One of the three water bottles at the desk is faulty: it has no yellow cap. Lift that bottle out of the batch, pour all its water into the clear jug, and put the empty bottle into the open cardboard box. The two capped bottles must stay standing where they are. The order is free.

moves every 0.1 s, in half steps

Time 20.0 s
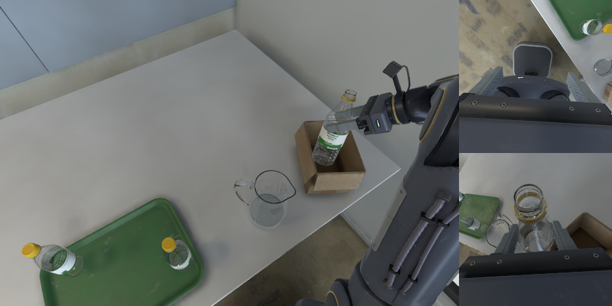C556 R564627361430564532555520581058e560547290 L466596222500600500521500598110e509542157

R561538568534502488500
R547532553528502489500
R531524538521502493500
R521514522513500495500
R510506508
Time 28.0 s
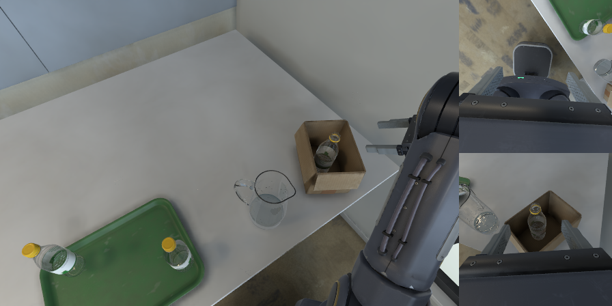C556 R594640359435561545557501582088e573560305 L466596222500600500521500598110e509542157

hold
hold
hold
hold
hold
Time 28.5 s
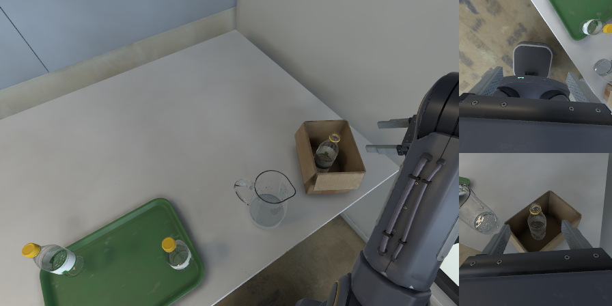C556 R594640359435561545557501582088e573560305 L466596222500600500521500598110e509542157

hold
hold
hold
hold
hold
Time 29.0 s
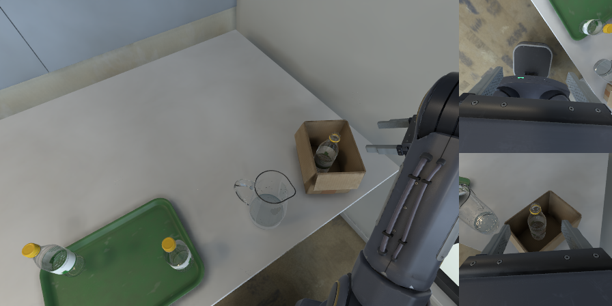C556 R594640359435561545557501582088e573560305 L466596222500600500521500598110e509542157

done
